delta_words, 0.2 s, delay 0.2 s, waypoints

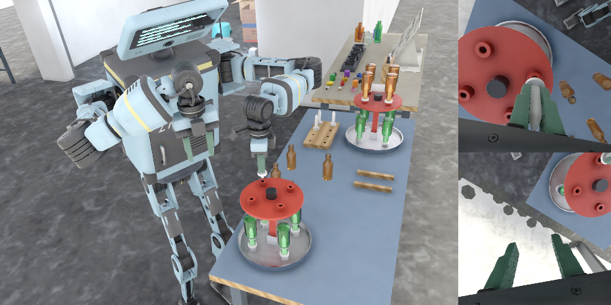R -134 542 848, 1 100 -1, 94 0 33, 46. L 28 712 1002, -1 100 0, 14 0 99, 13. Base. Camera 995, -6 54 84, 99 11 0

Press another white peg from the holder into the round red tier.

R up 1 away 1 tipaway 0 L right 1 down 16 away 1 tipaway 0 close 12
